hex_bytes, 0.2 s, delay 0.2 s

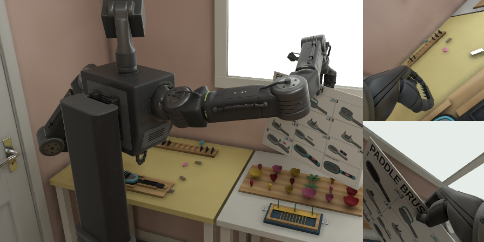R 456 476 1305, 0 100 0, 68 0 73, 0, tips 12 30 105, 16 42 105, 4 41 103, -11 38 102, -23 41 92. L -211 872 1576, 0 100 0, -41 0 -91, 21, tips 13 -17 104, 13 -63 105, 5 -38 53, -8 -35 47, -18 -35 43. Base. Camera 1758, -1 40 92, 100 4 0

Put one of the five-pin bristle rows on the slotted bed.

800800800800800800FFF8008008008008008008008008008008008008008008007DB87C8CB800800800EDA800800800800800800800800800800800800800800800800800800
